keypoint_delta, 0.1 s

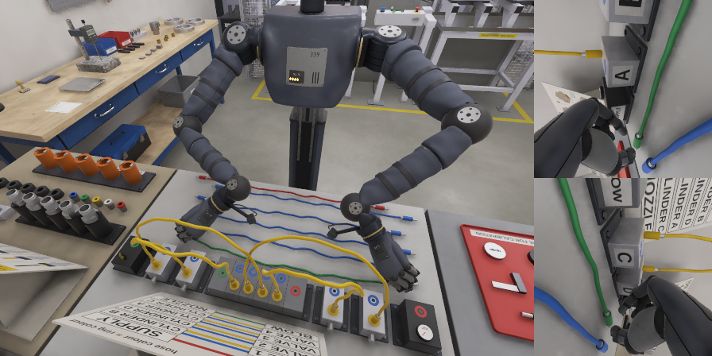R -275 644 442, -73 64 26, -38 -5 -93, 10, tips 15 29 124, 15 65 126, 6 43 74, -10 40 66, -22 39 60. L 323 644 282, 75 64 -15, 15 5 99, 10, tips 15 -29 124, 15 -65 125, 6 -43 74, -10 -40 66, -21 -39 60. Base. Camera 674, -3 70 72, 100 4 0

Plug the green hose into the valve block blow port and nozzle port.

R500515499502501506498500498t500500500i500501500m500500500r500500500l501501499 L500515500499500495501501504t500500500i500500500m500500500r500500499l499500499 B500500500
